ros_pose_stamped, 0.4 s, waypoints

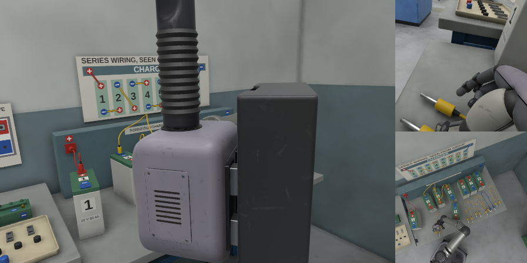R 268 -285 34, -34 51 -79, 83 55 0, 27, tips 12 12 105, 13 66 106, 5 36 62, -8 34 55. Base. Camera -119 422 503, 31 -92 -22, -95 -31 -4
pose: {position: {x: 0.2676, y: -0.2852, z: 0.0341}, orientation: {x: -0.448, y: -0.834, z: -0.152, w: 0.284}}
gripper: {position: 0.0268}
thumb: {thumb_x: 0.0123, thumb_y: 0.0121, thumb_z: 0.1045}
index: {index_x: 0.0126, index_y: 0.0664, index_z: 0.1055}
middle: {middle_x: 0.0051, middle_y: 0.0364, middle_z: 0.0621}
ring: {ring_x: -0.0082, ring_y: 0.0340, ring_z: 0.0551}
base: {forward: 0.0000, left: 0.0000, turn_left: 0.000}

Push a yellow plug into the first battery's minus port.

pose: {position: {x: 0.2701, y: -0.2733, z: 0.0140}, orientation: {x: -0.463, y: -0.827, z: -0.156, w: 0.277}}
gripper: {position: 0.0187}
thumb: {thumb_x: 0.0123, thumb_y: 0.0171, thumb_z: 0.1045}
index: {index_x: 0.0126, index_y: 0.0600, index_z: 0.1055}
middle: {middle_x: 0.0053, middle_y: 0.0366, middle_z: 0.0622}
ring: {ring_x: -0.0082, ring_y: 0.0340, ring_z: 0.0552}
base: {forward: 0.0002, left: -0.0001, turn_left: 0.000}
